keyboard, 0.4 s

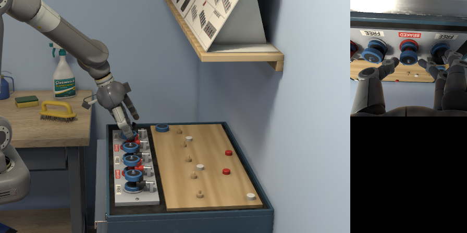R -142 716 1779, 40 92 4, -11 0 99, 50, tips 0 -37 176, 30 98 175, 0 36 178, -30 98 175. Base. Camera 799, 1 35 94, 100 -2 0

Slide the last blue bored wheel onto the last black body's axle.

> d22 r18 w34 j2 z11 thumb 0 -3 0 index 0 19 -12 middle 0 3 0 ring 0 18 -11
